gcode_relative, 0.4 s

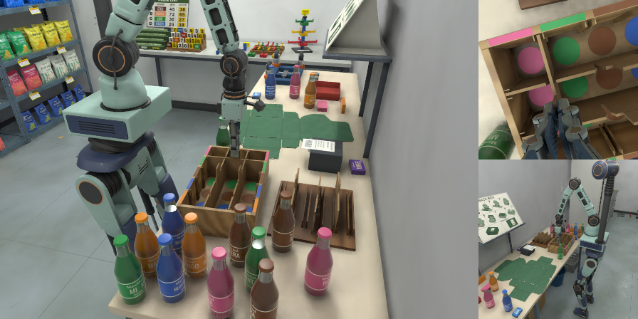R 362 50 123, 0 0 -100, 7 -100 0, 3. Base. Camera 617 -853 655, -22 83 -52, 97 26 0

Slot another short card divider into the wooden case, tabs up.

G91 G1 X0.0 Y-0.1 Z-3.0 A0.0 B0.0 C0.0 S23.6
